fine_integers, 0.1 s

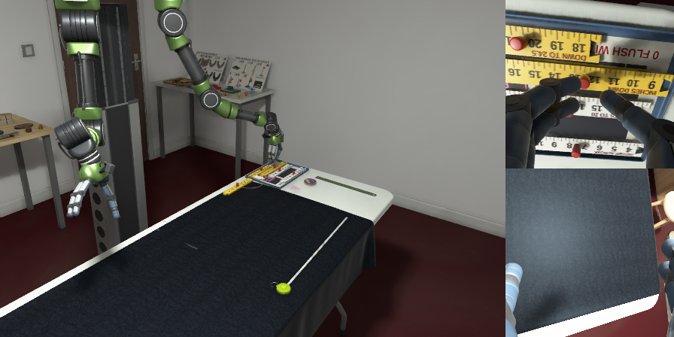R 520 -531 310, 47 -40 -79, 0 -89 46, 126, tips 0 -75 146, 12 74 147, -12 74 147. L 379 665 69, 0 0 -100, -1 100 0, 18, tips 0 18 146, 12 -16 147, -12 -17 147. Base. Camera 1460 -1109 903, -52 75 -40, 81 58 3
51986,-53051,30957,25962,1614,6464,12610,0,-7486,14559,1152,7366,14673,-1152,7365,14673,37856,66474,6914,-185,31387,-35,1786,0,1842,14578,1151,-1637,14697,-1152,-1672,14716,0,0,0

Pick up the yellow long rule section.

52009,-53045,30936,25973,1613,6461,12610,0,-7483,14560,1152,7360,14675,-1151,7360,14675,37884,66276,4821,-181,31392,-38,1813,0,1848,14575,1151,-1647,14692,-1151,-1655,14715,4,-12,-1
